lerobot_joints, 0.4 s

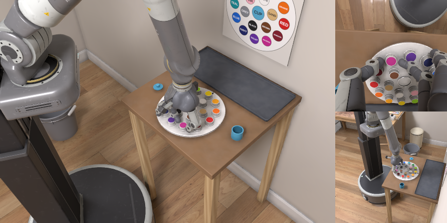R joints 24 45 18 125 -48 19 -93, 467 -49 841, -1 2 -100, -49 87 2, 33, tips 0 -29 175, 30 98 174, 0 28 178, -30 98 174. Torso joints 853. Base. Camera 313 -786 1687, 10 69 -72, 98 -21 -7
{"j1.pos": 24.0, "j2.pos": 44.8, "j3.pos": 17.7, "j4.pos": 125.0, "j5.pos": -48.4, "j6.pos": 19.3, "j7.pos": -93.3, "grip.pos": 22, "thumb_x.pos": 0.0, "thumb_y.pos": -29.0, "thumb_z.pos": 175.4, "index_x.pos": 30.3, "index_y.pos": 98.4, "index_z.pos": 174.4, "middle_x.pos": 0.0, "middle_y.pos": 27.7, "middle_z.pos": 177.6, "ring_x.pos": -30.3, "ring_y.pos": 98.3, "ring_z.pos": 174.5, "t1.pos": 853.2, "forward.pos": 0.0, "left.pos": 0.0, "turn_left.pos": 0.0}

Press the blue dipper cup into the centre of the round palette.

{"j1.pos": 27.7, "j2.pos": 43.4, "j3.pos": 21.3, "j4.pos": 121.0, "j5.pos": -44.4, "j6.pos": 25.9, "j7.pos": -94.7, "grip.pos": 38, "thumb_x.pos": 0.0, "thumb_y.pos": -41.0, "thumb_z.pos": 175.3, "index_x.pos": 30.3, "index_y.pos": 122.8, "index_z.pos": 158.4, "middle_x.pos": 0.0, "middle_y.pos": 39.7, "middle_z.pos": 177.5, "ring_x.pos": -30.3, "ring_y.pos": 123.0, "ring_z.pos": 158.0, "t1.pos": 853.2, "forward.pos": 0.1, "left.pos": 0.0, "turn_left.pos": 0.0}
